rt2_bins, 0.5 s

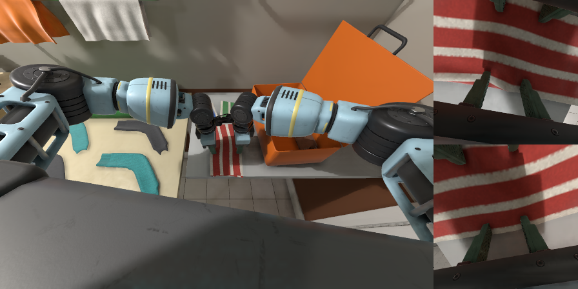R 514 -26 796, 1 -3 -100, 98 19 0, 47. L 495 76 797, 3 -16 -99, -98 -18 -1, 49. Base. Head 9 57. Camera 179 11 1307, 53 9 -84, 16 -99 0

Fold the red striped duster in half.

0 128 128 124 128 128 128 162 128 127 123 128 128 128 161 128 128 128 128 128
